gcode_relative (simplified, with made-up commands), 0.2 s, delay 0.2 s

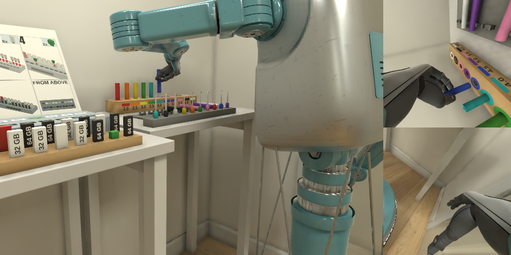R 151 -290 422, 1 0 -100, 100 1 1, 96, tips 15 -12 123, 21 106 124, 4 106 125. L 634 173 925, 78 30 -55, -35 94 1, 11, tips 15 -34 124, 24 -60 125, 6 -60 125. Base. Camera -417 802 962, 78 -59 -19, -60 -80 2

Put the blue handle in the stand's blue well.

T2 G91 G1 X0.0 Y0.0 Z0.0 A0.0 B0.0 C0.0 S0.0
